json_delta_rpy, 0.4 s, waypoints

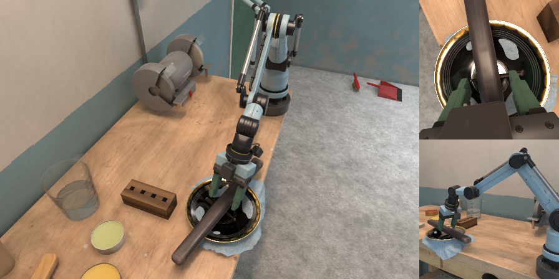R 406 398 74, 36 21 -91, 50 -87 0, 62. Camera 616 798 713, -28 -67 -68, -92 39 -1

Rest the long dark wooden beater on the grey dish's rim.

{"arm": {"position": {"x": -21.1, "y": -18.1, "z": 67.7}, "grip": 1.00}}
